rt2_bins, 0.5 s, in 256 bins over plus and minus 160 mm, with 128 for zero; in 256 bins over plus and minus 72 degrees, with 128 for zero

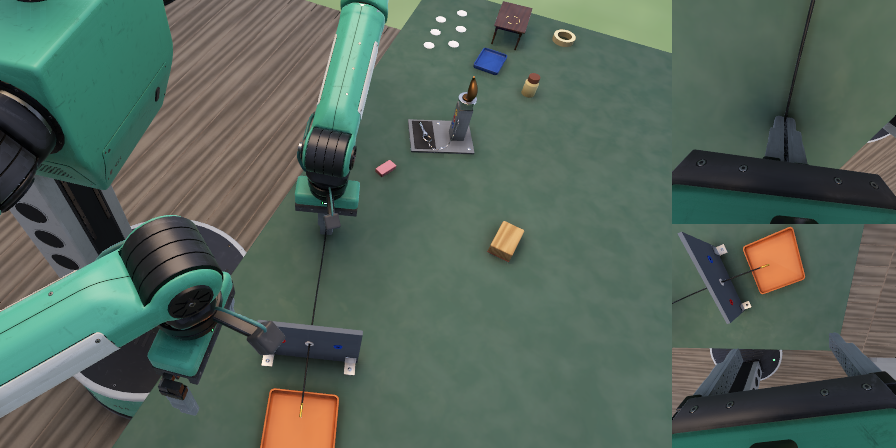R 430 -386 1034, 0 0 -100, 0 -100 0, 110. L 485 -7 813, 1 1 -100, -99 -15 -1, 2. Camera 615 -597 1656, -11 58 -81, 97 24 4

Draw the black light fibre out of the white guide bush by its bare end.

0 128 128 128 128 128 128 0 126 138 160 128 128 128 254
